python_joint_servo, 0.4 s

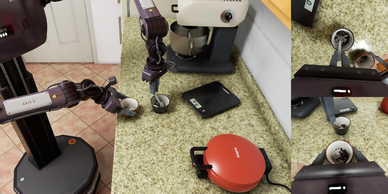R joints 51 10 -92 87 -12 -34 -115, 451 227 35, 43 66 -62, 84 -54 0, 83. L joints 99 57 -117 93 -69 3 -53, 496 337 78, 3 0 -100, 2 -100 0, 11. Torso joints 830. Camera 962 -299 762, -46 57 -68, 77 64 2
right.servo_j([0.888, 0.175, -1.613, 1.523, -0.207, -0.589, -2.003])
right.gripper.move(0.083)
left.servo_j([1.731, 0.988, -2.050, 1.622, -1.199, 0.052, -0.926])
left.gripper.move(0.011)
torso.move(0.830)

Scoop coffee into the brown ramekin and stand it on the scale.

right.gripper.move(0.070)
left.servo_j([1.711, 1.073, -2.047, 1.743, -1.076, -0.100, -0.905])
left.gripper.move(0.000)
